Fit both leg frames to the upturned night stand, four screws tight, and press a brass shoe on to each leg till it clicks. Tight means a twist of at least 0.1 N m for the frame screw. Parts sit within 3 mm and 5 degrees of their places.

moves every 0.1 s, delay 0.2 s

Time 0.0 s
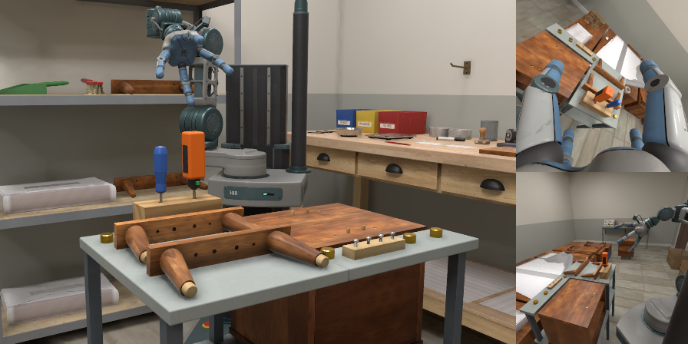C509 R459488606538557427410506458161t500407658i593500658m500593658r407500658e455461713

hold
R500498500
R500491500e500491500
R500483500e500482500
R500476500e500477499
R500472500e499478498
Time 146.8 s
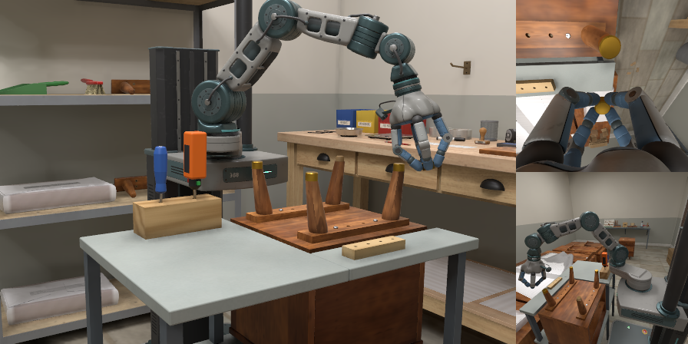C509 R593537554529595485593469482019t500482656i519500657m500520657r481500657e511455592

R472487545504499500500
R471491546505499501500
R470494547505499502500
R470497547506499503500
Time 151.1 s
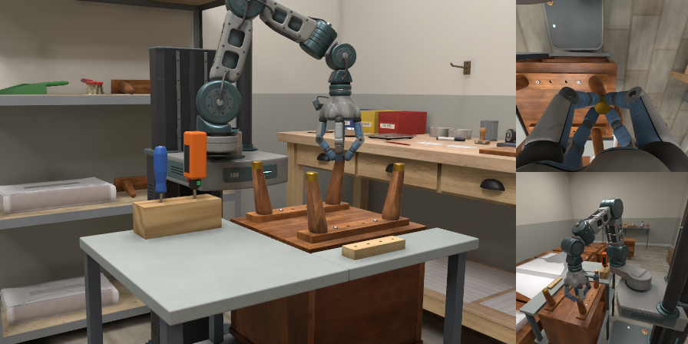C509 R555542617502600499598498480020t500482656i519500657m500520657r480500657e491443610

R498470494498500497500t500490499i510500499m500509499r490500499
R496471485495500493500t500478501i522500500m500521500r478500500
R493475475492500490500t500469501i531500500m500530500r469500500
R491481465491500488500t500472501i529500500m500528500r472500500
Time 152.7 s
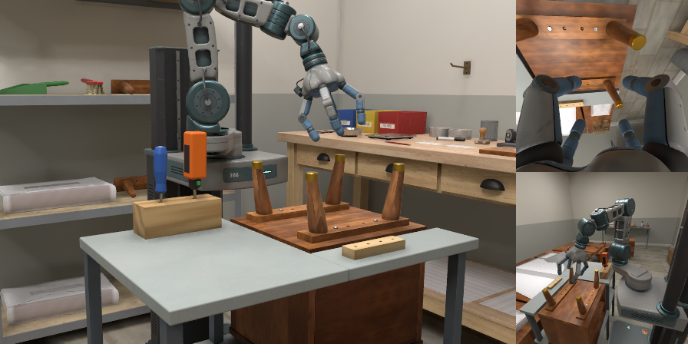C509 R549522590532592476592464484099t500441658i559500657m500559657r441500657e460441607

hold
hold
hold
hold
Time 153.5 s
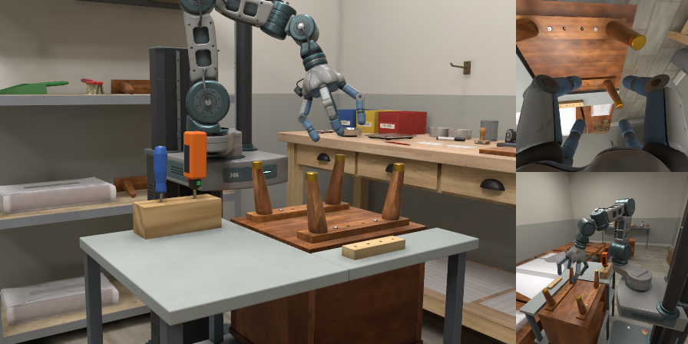C509 R549522590532592476592464484099t500441658i559500657m500559657r441500657e461441607

done
